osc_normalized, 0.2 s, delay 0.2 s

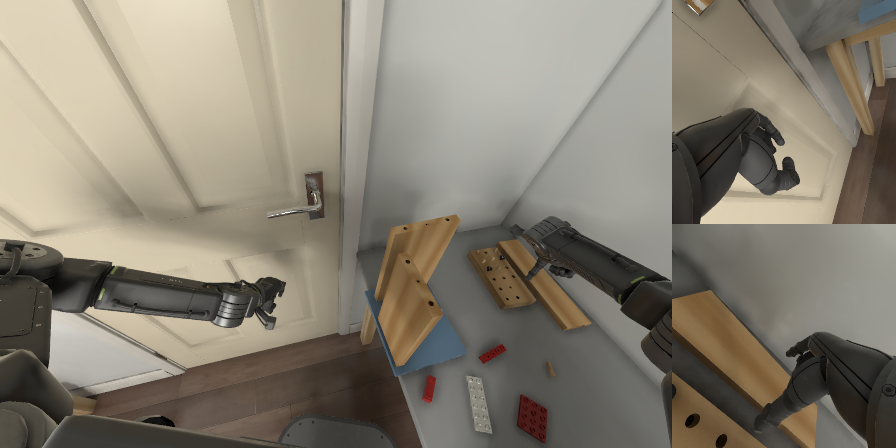R 560 -526 809, -14 -9 -99, 31 -95 4, 60, tips 13 -10 103, 13 88 104, 5 36 62, -8 34 56, -18 33 50. L 410 207 764, 1 0 -100, -97 24 -1, 10, tips 14 -24 90, 14 -56 92, 6 -36 63, -8 -33 56, -18 -33 50. Base. Camera 133 9 1400, 68 8 -73, 12 -99 0

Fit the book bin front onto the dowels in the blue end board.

[0.000, 0.000, 0.000, 0.008, -0.001, 0.004, -0.49, 0.000, 0.000, 0.000, 0.000, 0.000, 0.000, 0.000, 0.000, 0.000, 0.000, 0.000, 0.000, 0.000, 0.000, 0.000, 0.000, 0.000, 0.000, 0.000, 0.000, 0.000, 0.77, 0.000, 0.000, 0.000, 0.000, 0.000, 0.000, 0.000, 0.000, 0.000, 0.000, 0.000, 0.000, 0.000, 0.000, 0.000, 0.000, 0.000, 0.000]
